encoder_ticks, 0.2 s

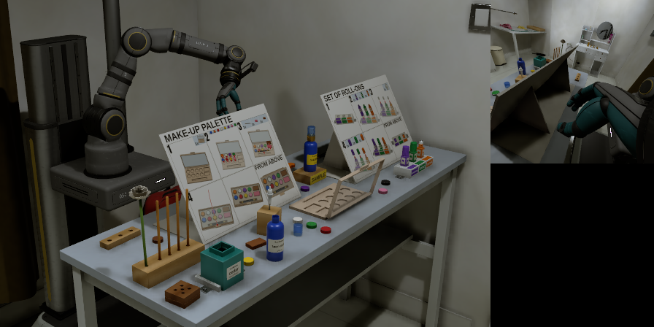R joints -87 22 -35 89 -30 93 163, 373 248 218, 53 -6 -85, -11 -99 1, 33, tips 12 16 104, 18 62 105, 4 63 105. Torso joints 438. Base. Camera 1543 -1180 739, -58 74 -34, 78 62 0
1055,2303,1647,3060,1705,3111,3901,33,12,16,104,18,62,105,4,63,105,438,0,0,2048

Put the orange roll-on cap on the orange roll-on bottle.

1055,2302,1647,3062,1705,3111,3902,33,12,16,104,18,62,105,4,63,105,438,2,58,2040
